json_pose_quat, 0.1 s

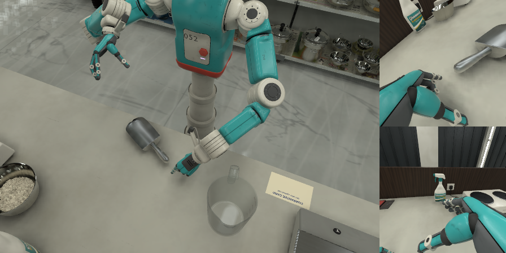R 358 -112 300, 44 65 -62, 85 -53 5, 63, tips 10 -8 81, 14 69 82, 3 70 83, -8 70 80, -19 69 68. L 396 91 32, -34 -30 -89, -88 44 19, 47, tips 10 8 81, 10 -69 82, 4 -29 49, -7 -26 44, -14 -26 39. Camera 760 276 775, -54 -24 -80, -41 91 0
{"right": {"position": [0.358, -0.112, 0.300], "rotation": [0.190, -0.783, -0.446, -0.390], "gripper": 0.063, "thumb": [0.010, -0.008, 0.081], "index": [0.014, 0.069, 0.082], "middle": [0.003, 0.070, 0.083], "ring": [-0.008, 0.070, 0.080], "little": [-0.019, 0.069, 0.068]}, "left": {"position": [0.396, 0.091, 0.032], "rotation": [0.230, 0.527, -0.818, 0.035], "gripper": 0.047, "thumb": [0.010, 0.008, 0.081], "index": [0.010, -0.069, 0.082], "middle": [0.004, -0.029, 0.049], "ring": [-0.007, -0.026, 0.044], "little": [-0.014, -0.026, 0.039]}}

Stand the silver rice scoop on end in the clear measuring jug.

{"right": {"position": [0.358, -0.111, 0.300], "rotation": [0.189, -0.783, -0.446, -0.390]}, "left": {"position": [0.396, 0.091, 0.033], "little": [-0.014, -0.026, 0.040]}}
